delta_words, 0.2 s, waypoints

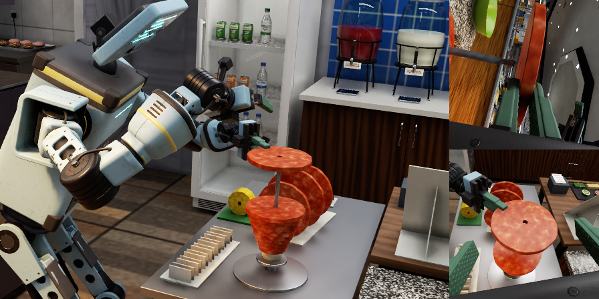R 73 356 1425, 50 43 75, 86 -36 -36, 110. L 142 511 1626, 45 1 -89, -1 -100 -1, 13. Base. Camera 869, 2 30 95, 100 -5 0

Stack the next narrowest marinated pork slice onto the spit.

R right 0 tipright 1 L down 16 tipaway 0 close 13 B500500500
